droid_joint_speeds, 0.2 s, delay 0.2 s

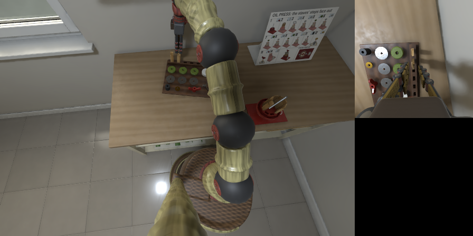R joints -27 46 10 49 1 74 -70, 730 361 141, 0 1 -100, 99 13 0, 28. Torso joints 174. Base. Camera 34 209 778, 35 8 -93, 23 -97 0

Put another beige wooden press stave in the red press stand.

[0.00, 0.02, 0.06, 0.05, 0.00, -0.13, 0.00, 0.79, 0.000, 0.000, 0.000, 0.00]
